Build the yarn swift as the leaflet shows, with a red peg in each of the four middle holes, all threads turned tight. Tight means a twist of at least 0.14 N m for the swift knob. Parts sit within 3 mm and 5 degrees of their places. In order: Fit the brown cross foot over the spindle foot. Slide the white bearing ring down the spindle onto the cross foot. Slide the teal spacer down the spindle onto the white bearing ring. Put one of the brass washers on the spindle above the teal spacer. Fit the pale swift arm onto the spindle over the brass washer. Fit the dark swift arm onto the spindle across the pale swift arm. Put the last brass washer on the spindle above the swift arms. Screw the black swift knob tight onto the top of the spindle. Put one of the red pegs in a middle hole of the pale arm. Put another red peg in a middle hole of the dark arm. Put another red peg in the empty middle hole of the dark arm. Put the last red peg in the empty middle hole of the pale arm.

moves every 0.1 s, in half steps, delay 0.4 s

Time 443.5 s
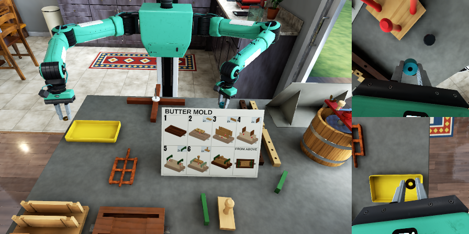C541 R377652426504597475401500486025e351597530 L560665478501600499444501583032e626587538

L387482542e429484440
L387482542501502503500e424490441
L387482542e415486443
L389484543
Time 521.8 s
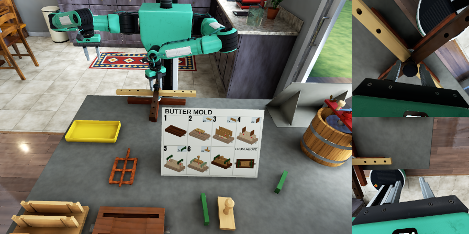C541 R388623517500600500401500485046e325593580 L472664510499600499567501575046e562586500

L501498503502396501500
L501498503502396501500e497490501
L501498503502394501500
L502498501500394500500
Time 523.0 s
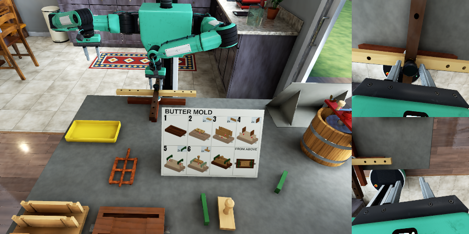C541 R388623517500600500401500485046e325593580 L472664510500600500401500487046e560580501

L501498503502440501500e497494501
hold
hold
L502498501497500501460
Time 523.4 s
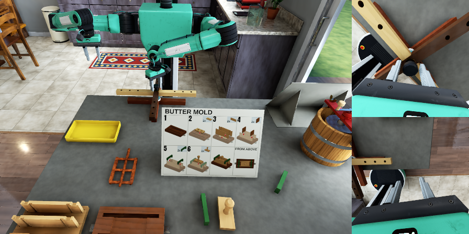C541 R388623517500600500401500485046e325593580 L472664510500600499438499421046e560578501

L502498501497500501460
L502498501500500500460
hold
hold
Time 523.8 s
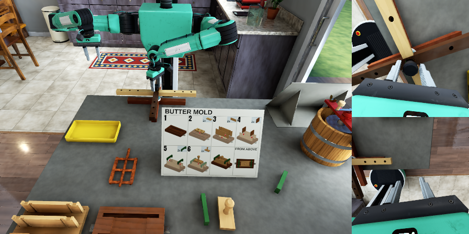C541 R388623517500600500401500485046e325593580 L472664510500600499446499416046e559577502

hold
L503500503500500500462
hold
hold
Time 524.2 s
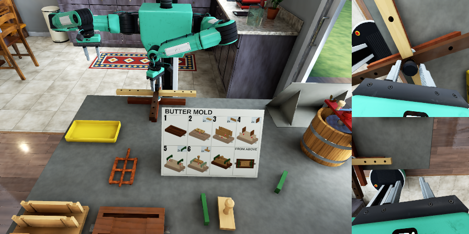C541 R388623517500600500401500485046e325593580 L472664510500600500446499416038e559577502

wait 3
L501500503500546500500
L501500503498590499500
L502500501498604499500e503512497
L502500501498606499500
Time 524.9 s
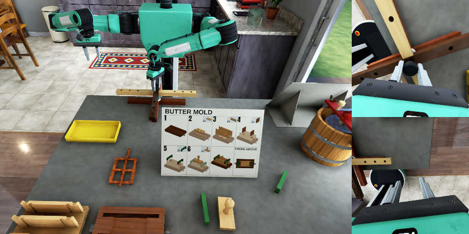C541 R388623517500600500401500485046e325593580 L472664510500600499446499416034e559577502

L502500501498604499500
L502500501498600499500e501508498
L502500501497574501500
L502500501497550501500
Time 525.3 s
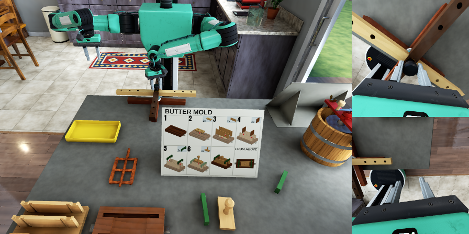C541 R388623517500600500401500485046e325593580 L472664510500600500403500474034e560580501

L502500501497538501500
L502500501497534501500
L502500501497534501500
L502500501497540501500
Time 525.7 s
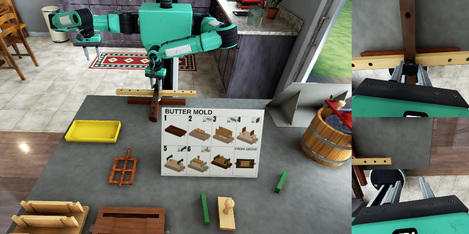C541 R388623517500600500401500485046e325593580 L472664510500600500405500532034e561582501

L502500501498564499500e498502499
L502500501498590499500
L502500501497602501500
L502500501496604500500e498504499
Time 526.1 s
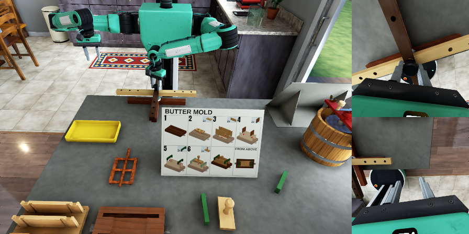C541 R388623517500600500401500485046e325593580 L472664510499600500419500558034e561583501

L501500503496606500500
L502500501496606500500
L502500501496606500500
L500500500496604500500e498502499
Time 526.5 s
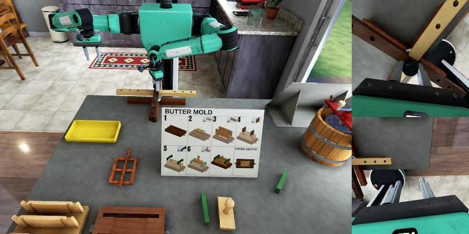C541 R388623517500600500401500485046e325593580 L472664510499600500479500598034e562584501

L500500500496604500500
L500500500495604502500
L502500501497604503500
L502500501497604503500e504506500
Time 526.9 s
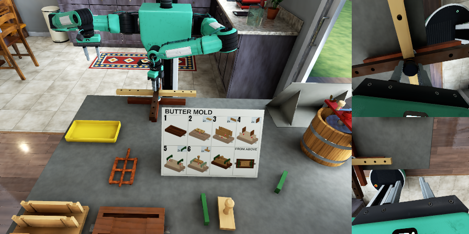C541 R388623517500600500401500485046e325593580 L472664510500600501557499583034e562586500

L502500501497606503500
L501500503497606503500
L501500503497604503500e504506500
L501500503499606504500
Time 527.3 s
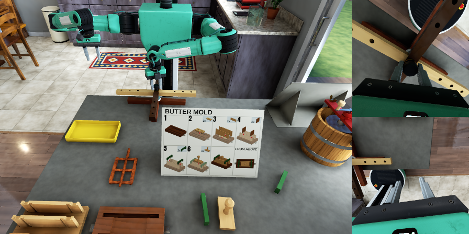C541 R388623517500600500401500485046e325593580 L472664510501600501599499517034e562587500

L501500503499604502500
L501498503499604502500e502502501
L501498503499606502500
L501498503499598502500
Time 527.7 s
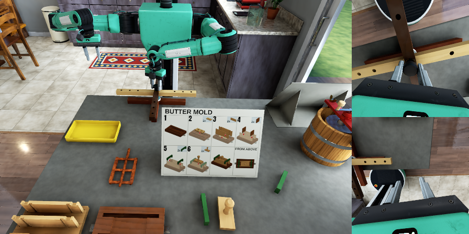C541 R388623517500600500401500485046e325593580 L472664510501600499580499439034e562588500

L501498503499560502500
L501498503499520502500
hold
hold
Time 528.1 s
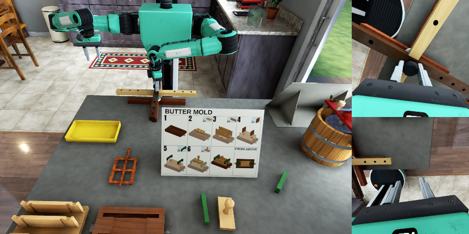C541 R388623517500600500401500485046e325593580 L472664510500600500514500401034e562589500

L502498501499500502512
hold
hold
L503500503500500500500
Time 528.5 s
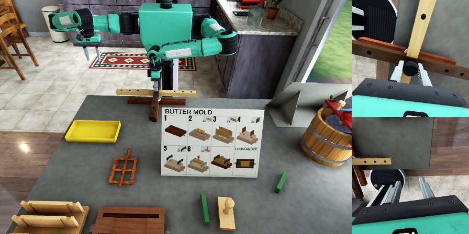C541 R388623517500600500401500485046e325593580 L472664510500600500505500400034e562589500

L501500503500476500500
L501498503500434500500e498496499
L502498501502406501500
L502498501502398501500e500496500
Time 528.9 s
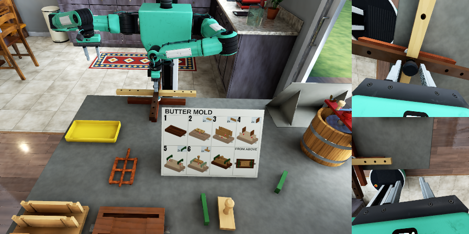C541 R388623517500600500401500485046e325593580 L472664510500600500505500400046e563589500

L504498501500398500500
L501498503500398500500e496492500
L501500503502398501500
L501498503502398501500
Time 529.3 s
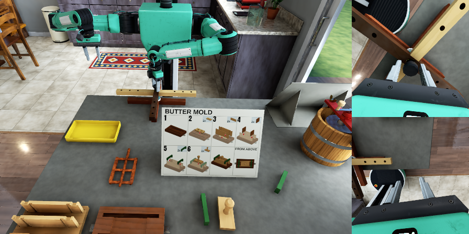C541 R388623517500600500401500485046e325593580 L472664510500600500563500423046e563589500

L501498503502396501500e500492500
L502498501502394501500
L502498501500396500500
L503498503500398500500e496494500
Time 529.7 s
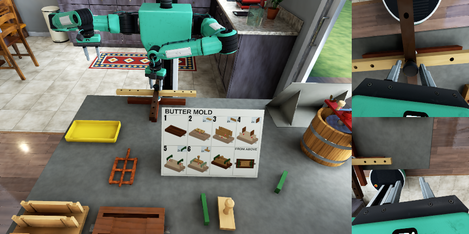C541 R388623517500600500401500485046e325593580 L472664510500600500600500490046e562588500

L503498503502396501500
L502498501502396501500
L502500501502396501500e496494500
L501500503502396501500
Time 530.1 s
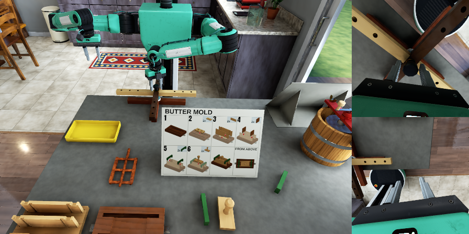C541 R388623517500600500401500485046e325593580 L472664510500600499576501565046e562586500

L501498503502398501500
L501498503502398501500e496496500
L502498501500398500500
L502498501500396500500e496494500
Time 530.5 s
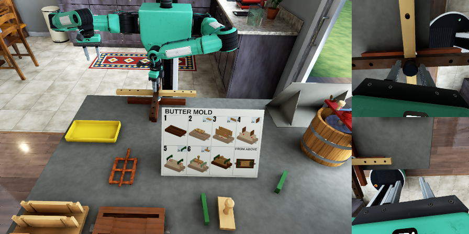C541 R388623517500600500401500485046e325593580 L472664510500600500506500600046e562585501

L501498503502396501500e497492501
L501498503502396501500
L503498503502422501500
L503498503500464500500
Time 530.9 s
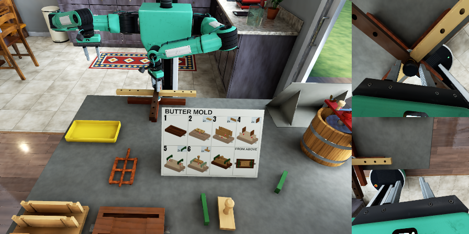C541 R388623517500600500401500485046e325593580 L472664510500600499433501574046e561583501

hold
L502500501
L502500501499502502460
L501498503499500502460e500498500
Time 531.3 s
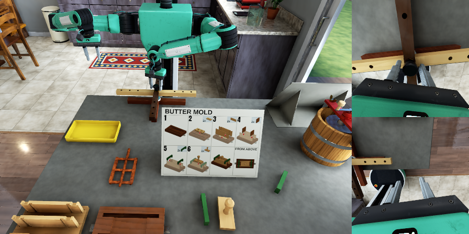C541 R388623517500600500401500485046e325593580 L472664510500600499404500526046e561582501

L501498503500500500464e498498499
Le498500499
hold
hold
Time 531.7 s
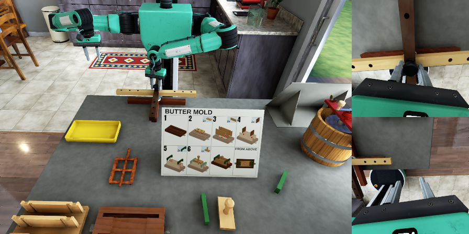C541 R388623517500600500401500485046e325593580 L472664510500600499403500526034e561582501

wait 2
L501498503500544500500
L501500503500586500500e503508499
L501500503500600500500
L501500503498602499500
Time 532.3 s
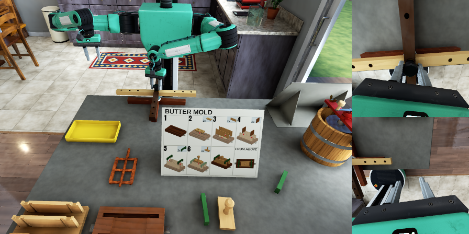C541 R388623517500600500401500485046e325593580 L472664510500600499404500526034e561582501

L501502503498600499500e501508498
L502502501498600499500
L502502501497602501500
L502504501496600500500e503506499
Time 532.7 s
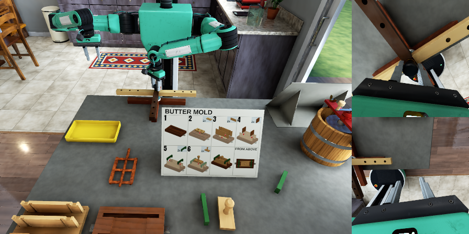C541 R388623517500600500401500485046e325593580 L472664510500600500444500583034e561584501

L502504501496600500500
L502504501496600500500
L502504501496600500500
L502504501496602500500e498504499
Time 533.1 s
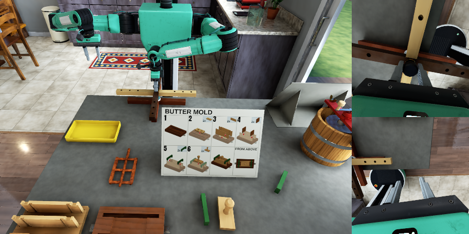C541 R388623517500600500401500485046e325593580 L472664510500600501518500598034e562585500

L502504501497602501500
L502504501497600503500
L502504501497600503500e504506500
L502504501497600503500
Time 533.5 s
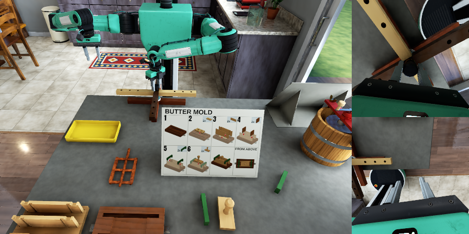C541 R388623517500600500401500485046e325593580 L472664510501600501582499557034e562586500

L502504501497602503500
L501504503497602503500
L502498501500482500500e500498500
hold
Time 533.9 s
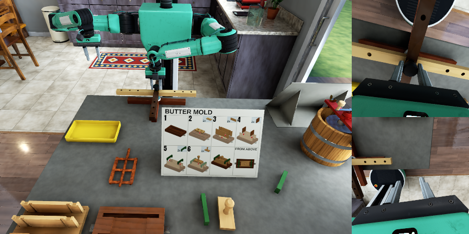C541 R388623517500600500401500485046e325593580 L472664510501600500599499484034e562587500

hold
hold
hold
L501500503500504500500
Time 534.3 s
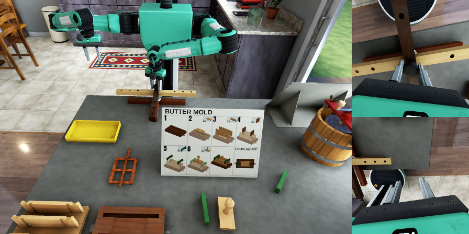C541 R388623517500600500401500485046e325593580 L472664510500600500596499472034e562587500

L501500503500510500500
L501500503500514500500
L502502501500514500500
L502502501500516500500
L502502501500516500500
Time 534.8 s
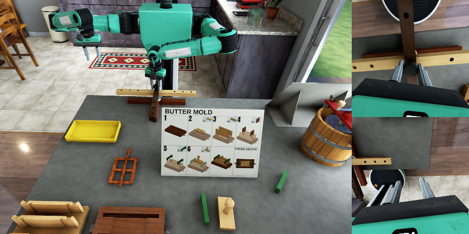C541 R388623517500600500401500485046e325593580 L472665510500600499595499469034e562587500

L502504501500514500500
L502504501500512500500
L502504501500510500500
hold
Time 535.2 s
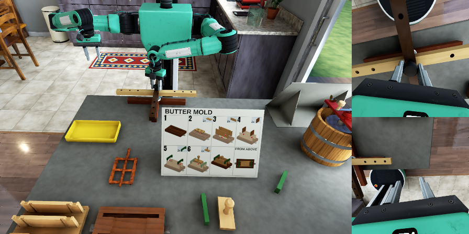C541 R388623517500600500401500485046e325593580 L472665510500600499591499459034e562588500

hold
L502502501500500500520
L502498501
L501480503
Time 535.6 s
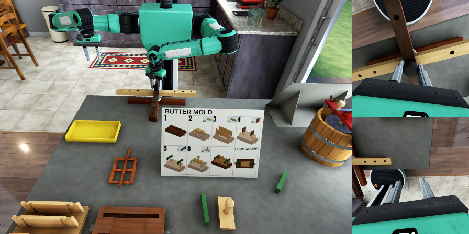C541 R388623517500600500401500485046e325593580 L472665510500600499589499454034e562588500

L506458500500500500500
L525444484500488500500
L549438463500472500500e552464516
L571454444500458500500e569472520
